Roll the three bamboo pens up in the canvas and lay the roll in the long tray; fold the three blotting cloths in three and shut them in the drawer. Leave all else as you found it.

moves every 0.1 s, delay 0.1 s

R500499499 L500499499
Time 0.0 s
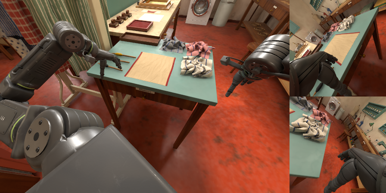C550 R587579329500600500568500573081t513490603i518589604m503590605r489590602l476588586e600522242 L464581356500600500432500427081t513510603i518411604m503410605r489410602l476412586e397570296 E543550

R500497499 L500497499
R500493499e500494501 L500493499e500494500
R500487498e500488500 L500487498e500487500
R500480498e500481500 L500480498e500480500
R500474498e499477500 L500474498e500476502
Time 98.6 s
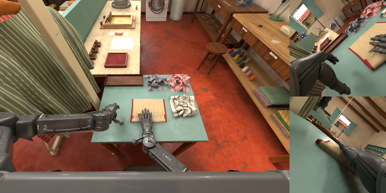C555 R501682326491588547500452588023t547588562i522618585m504629586r485622582l467601574e557628237 L460653326500600509500509400075t513505605i520417605m506417605r492466556l482468550e393582278 E500554

R500501500505500499500
R500501500505500499500
R500501500505501499500
R501501500505501498500
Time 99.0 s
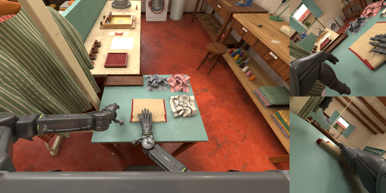C555 R501682326492585551500448586023t547588562i522618585m504629586r485622582l467601574e557628237 L460653326500600509500509400075t513505605i520417605m506417605r492466556l482468550e393582278 E500554

R501501500505501498500
R501501500505500499500
hold
hold
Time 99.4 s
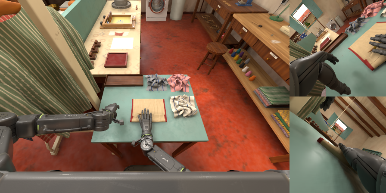C555 R501682327494582557500443582023t547588562i522618585m504629586r485622582l467601574e556628238 L460653326500600509500509400075t513505605i520417605m506417605r492466556l482468550e393582278 E500554

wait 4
R501500499
R501501499
hold
hold
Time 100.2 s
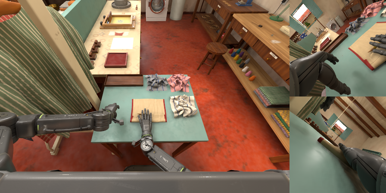C555 R501683327494582557500443582023t547588562i522618585m504629586r485622582l467601574e556628239 L460653326500600509500509400075t513505605i520417605m506417605r492466556l482468550e393582278 E500554

hold
hold
R500500500
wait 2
R501501499
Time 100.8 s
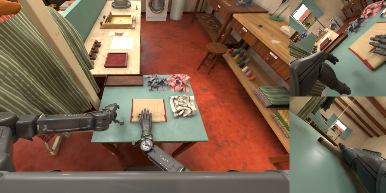C555 R501683327494582557500443582023t547588562i522618585m504629586r485622582l467601574e556628239 L460653326500600509500509400075t513505605i520417605m506417605r492466556l482468550e393582278 E500554

hold
hold
hold
R501497499498500500500t501499501
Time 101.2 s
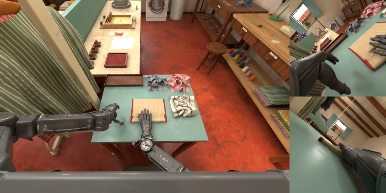C555 R501683327494582557500442582023t547588562i522618585m504629586r485622582l467601574e556628239 L460653326500600509500509400075t513505605i520417605m506417605r492466556l482468550e393582278 E500554

R501493498496500500500
R501490497493501500500
R501489495492500500500t499500500
R501491492492500501500
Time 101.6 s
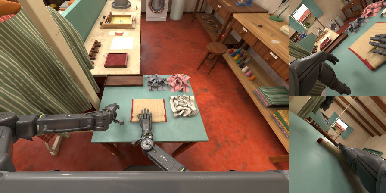C555 R501682327494583555500445584024t547587563i522618585m504629586r485622582l467601574e556628237 L460653326500600509500509400075t513505605i520417605m506417605r492466556l482468550e393582278 E500554

R500493490494500501500
R501496486496500501500
R500498483498500500500
R501499481498500500500
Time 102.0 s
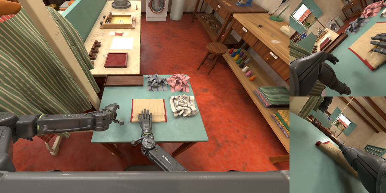C555 R501679324494588547500453588024t546587563i522618585m504629586r485622582l467601574e557628234 L460653326500600509500509400075t513505605i520417605m506417605r492466556l482468550e393582278 E500554

R500499482
R501501486l500499500
R501503491i500499500
R501503495i500502497l500502497
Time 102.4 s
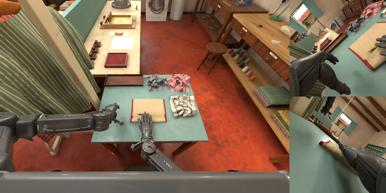C555 R501679318493589545500455589024t546587563i522618585m504629586r485622582l467602574e558627229 L460653326500600509500509400075t513505605i520417605m506417605r492466556l482468550e393582278 E500554

hold
hold
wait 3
R501500500
R501501500
